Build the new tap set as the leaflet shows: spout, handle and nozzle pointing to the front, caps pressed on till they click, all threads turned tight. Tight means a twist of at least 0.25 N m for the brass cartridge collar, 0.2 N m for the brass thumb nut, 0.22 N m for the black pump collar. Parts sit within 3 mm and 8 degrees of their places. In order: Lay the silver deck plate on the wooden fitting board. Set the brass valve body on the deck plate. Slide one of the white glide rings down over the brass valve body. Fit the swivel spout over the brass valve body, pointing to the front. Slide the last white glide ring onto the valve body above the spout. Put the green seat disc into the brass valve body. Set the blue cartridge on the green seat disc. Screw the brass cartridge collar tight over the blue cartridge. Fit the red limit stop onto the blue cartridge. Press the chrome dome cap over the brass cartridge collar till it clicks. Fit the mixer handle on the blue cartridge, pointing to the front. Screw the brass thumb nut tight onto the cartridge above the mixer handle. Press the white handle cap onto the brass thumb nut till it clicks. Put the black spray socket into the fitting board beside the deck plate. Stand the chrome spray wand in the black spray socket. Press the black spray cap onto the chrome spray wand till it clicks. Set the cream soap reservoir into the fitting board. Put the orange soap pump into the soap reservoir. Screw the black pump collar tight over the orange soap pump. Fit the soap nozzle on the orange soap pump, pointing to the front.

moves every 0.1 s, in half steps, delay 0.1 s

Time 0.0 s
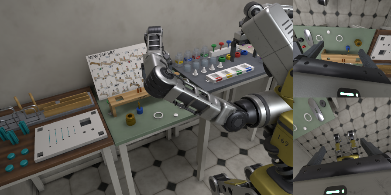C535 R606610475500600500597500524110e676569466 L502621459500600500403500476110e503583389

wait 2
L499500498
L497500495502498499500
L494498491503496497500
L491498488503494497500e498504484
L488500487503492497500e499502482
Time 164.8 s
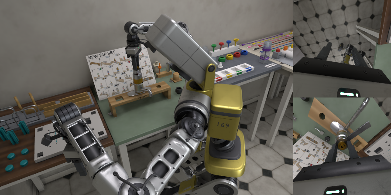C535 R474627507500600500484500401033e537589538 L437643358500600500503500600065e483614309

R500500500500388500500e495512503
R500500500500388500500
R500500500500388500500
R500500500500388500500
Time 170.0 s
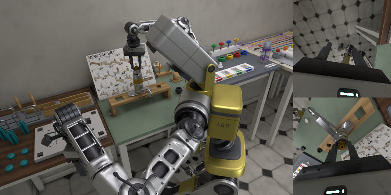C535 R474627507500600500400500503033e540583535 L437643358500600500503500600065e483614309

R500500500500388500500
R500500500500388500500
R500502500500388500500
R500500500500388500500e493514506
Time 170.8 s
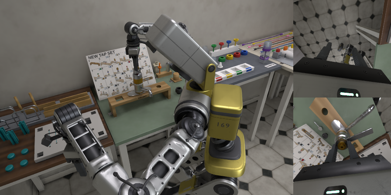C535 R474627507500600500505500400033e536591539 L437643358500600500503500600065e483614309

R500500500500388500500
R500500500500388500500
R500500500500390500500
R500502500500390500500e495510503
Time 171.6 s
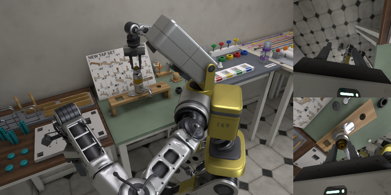C535 R474627507500600500599500512033e534596540 L437643358500600500503500600065e483614309

R500500500500388500500e502494499
R500500500500388500500
R500500500500388500500e498504501
R500502500500392500500
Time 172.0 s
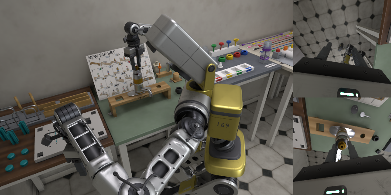C535 R474627507500600500558500581033e534596540 L437643358500600500503500600065e483614309

R500500500500406500500
R500500500502432499488
R500500500500486500500
R500500500500538500500
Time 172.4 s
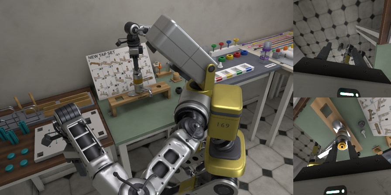C535 R474627507500600500495500600025e533598541 L437643358500600500503500600065e483614309

R500500500500578500500e507486496
R500500500500600500500
R500500500500608500500
R500500500500608500500e507484496
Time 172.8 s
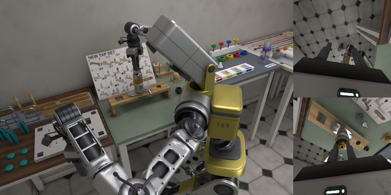C535 R474627507500600500542500591025e534596540 L437643358500600500503500600065e483614309

R500500500500608500500
R500500500500608500500
R500500500500608500500
R500500500500608500500e509482494
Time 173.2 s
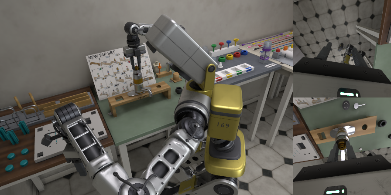C535 R474627507500600500594500534024e535593540 L437643358500600500503500600065e483614309

R500500500500610500500
R500500500500610500500
R500500500500608500500e506484492
R500500500500608500500
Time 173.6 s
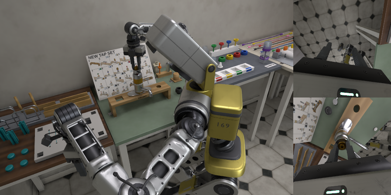C535 R474628507500600500590500456024e537590539 L437643358500600500503500600065e483614309

R500500500500608500500
R500500500500608500500e508482492
R500500500500610500500
R500500500500610500500
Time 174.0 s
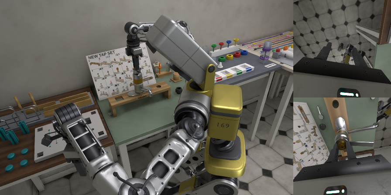C535 R474628507500600500531500405024e538587537 L437643358500600500503500600065e483614309

R500500500500608500500e508480490
R500500500500606500500
R500500500500590500500
R500500500500570500500
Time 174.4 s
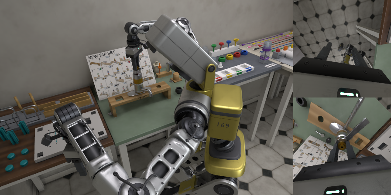C535 R474628507500600500454500411024e540583535 L437643358500600500503500600065e483614309

R500500500500540500500
hold
R500500500500502500500
hold
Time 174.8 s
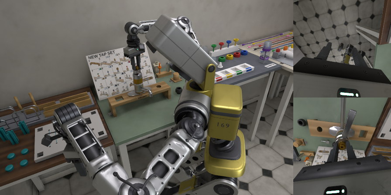C535 R474628507500600500428500431024e541581534 L437643358500600500503500600065e483614309

R500500500500500500490
hold
R500500500500502500500
R500500500500510500500
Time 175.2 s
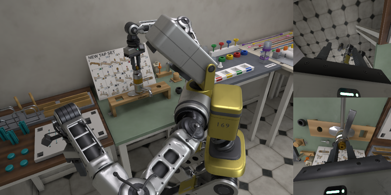C535 R474628507500600500427500431024e541581534 L437643358500600500503500600065e483614309

R500500500500518500500e505492495
R500500500500526500500
R500500500500534500500
R500500500500536500500
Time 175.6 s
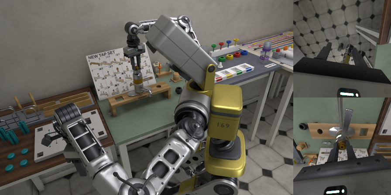C535 R474628507500600500420500440024e541580533 L437643358500600500503500600065e483614309

R500500500500536500500e497508505
R500500500500536500500
R500500500500536500500
R500500500500536500500
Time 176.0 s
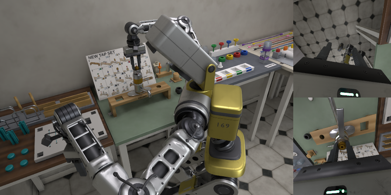C535 R474628507500600500407500464024e541581534 L437643358500600500503500600065e483614309

R500500500500534500500
R500500500500528500500
R500500500500518500500
R500500500500500500500
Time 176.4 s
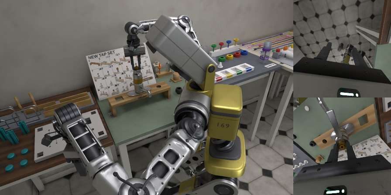C535 R474628507500600500401500486024e541580533 L437643358500600500503500600065e483614309

hold
hold
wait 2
R500500500500502500500
R500500500500510500500
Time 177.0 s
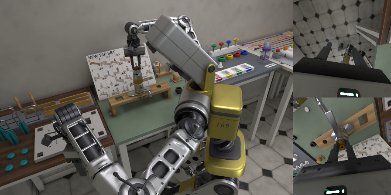C535 R474628507500600500401500487024e541580533 L437643358500600500503500600065e483614309

R500498500500522500500e499504502
R500498500500528500500
R500498500500528500500e499506504
R500498500500520500500
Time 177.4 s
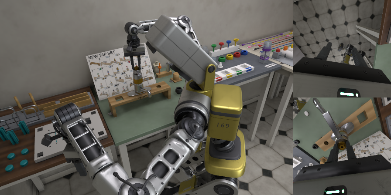C535 R474628507500600500400500498024e541580533 L437643358500600500503500600065e483614309

hold
hold
hold
hold
hold
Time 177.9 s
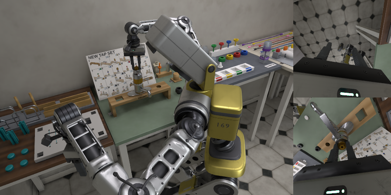C535 R474628507500600500400500506024e541581534 L437643358500600500503500600065e483614309

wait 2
R500496500500514500500
R500496500500526500500
R500496500500530500500
R500496500500530500500
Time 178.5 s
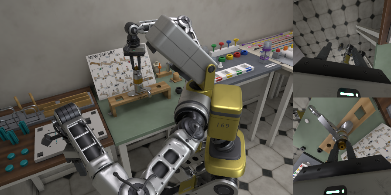C535 R474628507500600500401500516024e541581533 L437643358500600500503500600065e483614309

R500496500500520500500
R499496498500510500500
hold
hold
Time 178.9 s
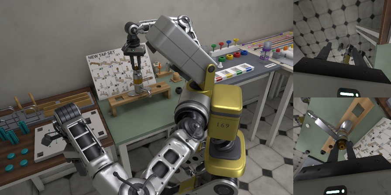C535 R474628507500600500403500526024e541580533 L437643358500600500503500600065e483614309

R500498500500500500500
R500498500500496500500
R500498500500492500500
R500498500500488500500
R500498500500486500500
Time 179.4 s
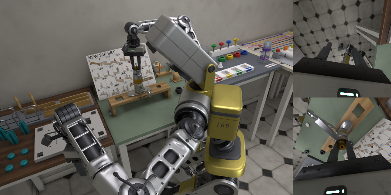C535 R474628507500600500403500524024e541580533 L437643358500600500503500600065e483614309

R500498500500488500500
R500498500500488500500
R500498500500490500500
R500498500500494500500
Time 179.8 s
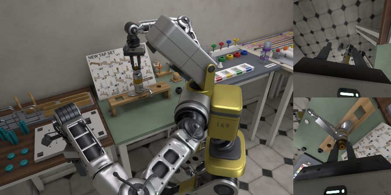C535 R474628507500600500401500515024e541581533 L437643358500600500503500600065e483614309

hold
hold
R500498500500496500500
R500498500500492500500
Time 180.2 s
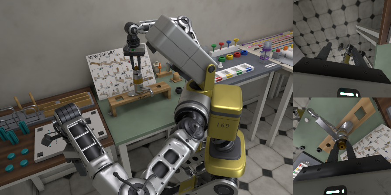C535 R474628507500600500401500512024e541581534 L437643358500600500503500600065e483614309

R500498500500490500500
R500498500500490500500
R500498500500490500500
R500498500500490500500
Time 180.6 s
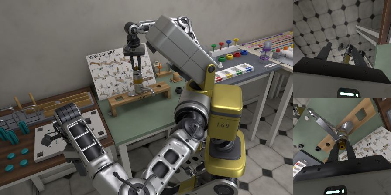C535 R474628507500600500400500506024e541581534 L437643358500600500503500600065e483614309

hold
R500500500500502500500
hold
hold
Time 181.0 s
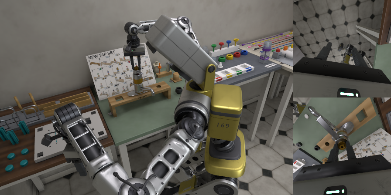C535 R474628507500600500400500503024e541581534 L437643358500600500503500600065e483614309

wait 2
R500500500500498500500
R500500500500494500500
R500500500500490500500
R500500500500490500500
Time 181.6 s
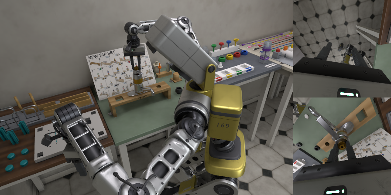C535 R474628507500600500400500502024e541582534 L437643358500600500503500600065e483614309

R500500500500492500500
hold
hold
hold
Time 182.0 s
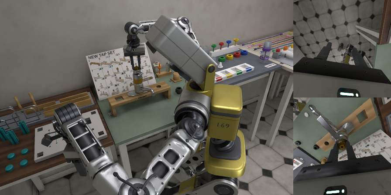C535 R474628507500600500400500499024e540582534 L437643358500600500503500600065e483614309

hold
R500502500
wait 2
R500502500500498500512
hold
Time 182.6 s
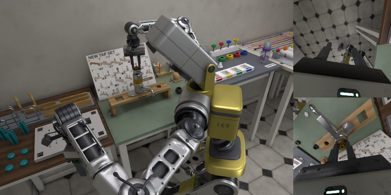C535 R474628507500600500400500498024e540582534 L437643358500600500503500600065e483614309

hold
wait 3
R500500500500500500532
hold
hold
